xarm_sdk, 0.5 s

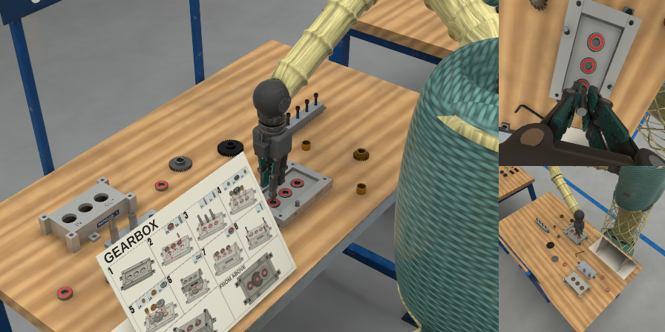R 589 -192 93, 0 0 -100, -99 15 0, 13. Base. Camera -146 1079 1242, 43 -68 -60, -85 -52 -2
arm.set_servo_cartesian([588.6, -192.3, 92.6, 179.9, -0.1, -98.5])
arm.set_gripper_position(101)
base.move(0.0, 0.0, 0.0)

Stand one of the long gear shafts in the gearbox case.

arm.set_servo_cartesian([588.6, -192.5, 87.4, 179.9, -0.1, -98.5])
arm.set_gripper_position(53)
base.move(-0.1, 0.0, 0.0)
